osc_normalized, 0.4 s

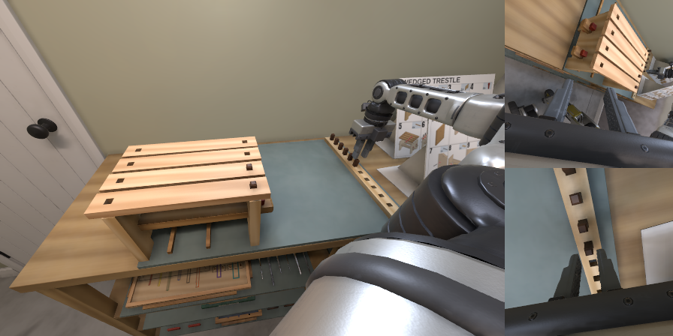R 252 -679 80, 0 0 -100, -54 -84 0, 23. L 437 162 326, 13 -68 -72, -33 -72 62, 44. Base. Camera 104 -56 459, 57 -51 -64, -66 -75 0

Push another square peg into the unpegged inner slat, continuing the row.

[-0.002, -0.014, -0.025, 0.000, 0.000, 0.000, 0.58, 0.000, 0.000, 0.000, 0.000, 0.000, 0.000, 0.20, 0.000, 0.000, 0.000]
